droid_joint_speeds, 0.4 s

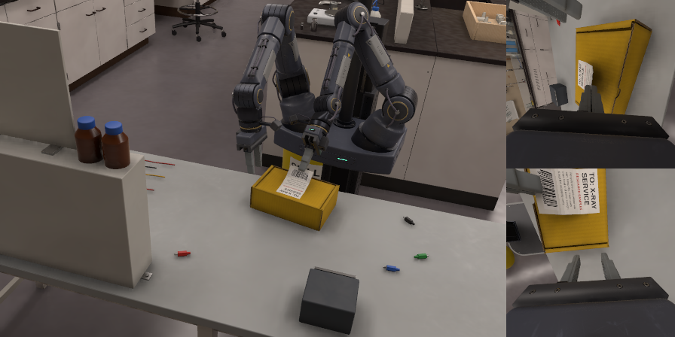R joints -25 41 -25 82 7 58 -86, 544 -127 123, 4 17 -98, 100 -3 3, 40. L joints -86 59 -59 123 9 -7 -54, 469 3 118, 76 -2 -65, -65 2 -76, 0. Torso joints 471. Base. Camera 1692 367 893, -78 -34 -53, -43 90 5

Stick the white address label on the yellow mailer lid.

[-0.25, 0.24, 0.05, -0.10, 0.05, -0.08, 0.31, 0.64, 0.04, 0.07, 0.08, 0.04, 0.08, -0.11, -0.01, 1.00, 0.001, 0.000, 0.000, 0.000]
